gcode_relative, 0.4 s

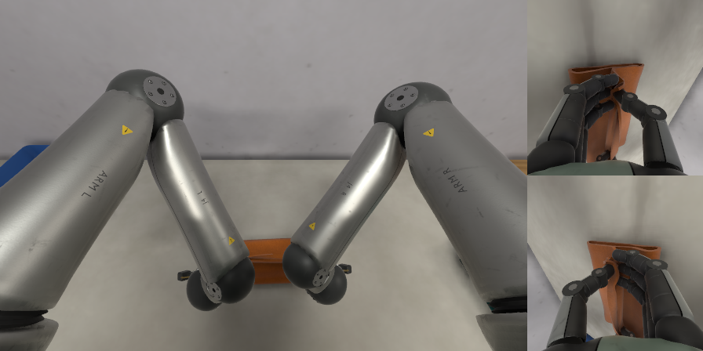R 367 -108 47, 49 1 -87, -87 -3 -49, 3, tips 0 -9 143, 23 5 144, 0 12 147, -23 6 144. L 359 103 48, 49 2 -87, 87 3 49, 3, tips 0 7 143, 23 -5 145, 0 -13 147, -23 -7 145. Base. Head 0 48. Camera 133 0 670, 67 0 -74, 0 -100 0

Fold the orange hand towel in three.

T1 G91 G1 X-1.9 Y0.0 Z-2.3 A0.0 B0.0 C0.0 S0.0
T2 G91 G1 X-1.6 Y0.8 Z-1.8 A0.0 B0.0 C0.0 S0.0
